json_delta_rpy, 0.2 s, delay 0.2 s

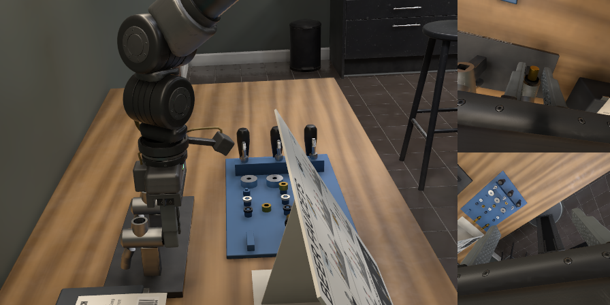R 456 20 511, 0 0 -100, 0 -100 0, 110. L 452 593 82, 0 -1 -100, -36 93 -1, 26. Camera 67 1291 552, 35 -85 -40, -93 -36 -5

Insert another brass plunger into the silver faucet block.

{"left": {"position": {"x": 0.1, "y": -1.5, "z": 20.8}, "rotation": {"roll": 0.0, "pitch": 0.0, "yaw": 0.7}, "grip": 0.30}}
